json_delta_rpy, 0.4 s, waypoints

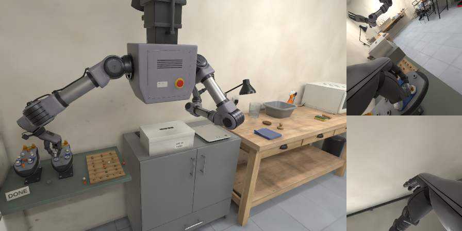R 237 -423 567, 2 -73 68, 82 40 41, 96, tips 15 -12 123, 26 105 124, 5 106 125, -16 106 122, -40 102 103. L 278 524 207, 2 0 -100, 23 97 0, 3, tips 16 -34 124, 22 -60 125, 5 -45 62, -12 -43 56, -28 -40 51. Base. Camera -886 402 813, 83 -44 -34, -46 -89 3

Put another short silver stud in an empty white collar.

{"right": {"position": {"x": -0.1, "y": -0.2, "z": -0.1}, "thumb": {"thumb_x": 0.0, "thumb_y": 0.1, "thumb_z": 0.0}}, "left": {"position": {"x": -0.3, "y": -0.2, "z": -11.4}, "rotation": {"roll": -1.8, "pitch": -2.2, "yaw": 0.0}, "grip": 0.01, "thumb": {"thumb_x": 1.0, "thumb_y": -11.0, "thumb_z": -3.0}, "index": {"index_x": -0.9, "index_y": 9.6, "index_z": -3.1}, "middle": {"middle_x": 0.0, "middle_y": 0.0, "middle_z": -0.1}, "ring": {"ring_x": 0.1, "ring_y": -0.1, "ring_z": 0.0}, "little": {"little_x": 0.2, "little_y": -0.1, "little_z": -0.1}}, "base": {"forward": 0.1, "left": 0.0, "turn_left": 0.0}}
